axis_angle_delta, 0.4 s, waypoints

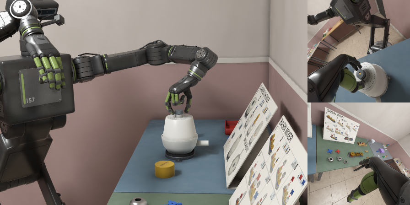R 520 -158 375, 0 0 -100, 100 0 0, 96, tips 15 -12 123, 21 106 124, 4 106 125, -13 107 122, -28 104 102. L 437 399 181, 0 -1 -100, 49 87 0, 38, tips 15 -20 124, 24 -73 125, 7 -73 125, -10 -40 66, -21 -39 59. Base. Camera 1690 -722 586, -76 61 -22, 63 78 -4

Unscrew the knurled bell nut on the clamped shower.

right position: 0.0 0.0 0.0; rotation: 0.86 -0.52 0.04 0.1
left position: 0.0 0.1 0.1; rotation: 0.01 0.00 -1.00 36.3; gripper: 1.3; thumb: 0.1 -2.0 -0.4; index: -0.2 1.0 -0.1; middle: 0.0 1.1 -0.3; ring: 0.0 0.0 -0.2; little: 0.0 0.0 -0.1
base: 0.0 0.0 0.0
